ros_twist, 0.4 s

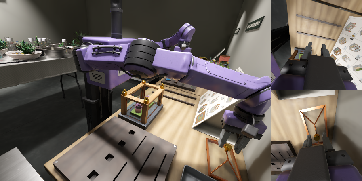R 665 -191 56, 0 0 -100, 100 3 0, 38. L 392 235 206, 0 0 -100, 100 -4 0, 34. Base. Camera 488 -620 392, -38 82 -43, 89 45 7

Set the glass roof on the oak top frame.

right_twist: {linear: {x: 0.001, y: 0.000, z: -0.004}, angular: {x: 0.00, y: 0.00, z: 0.00}}
right_gripper: {position: 0.000}
left_twist: {linear: {x: 0.000, y: 0.000, z: 0.000}, angular: {x: 0.00, y: 0.00, z: 0.00}}
left_gripper: {position: 0.034}
cmd_vel: {linear: {x: 0.000, y: 0.000}, angular: {z: 0.000}}
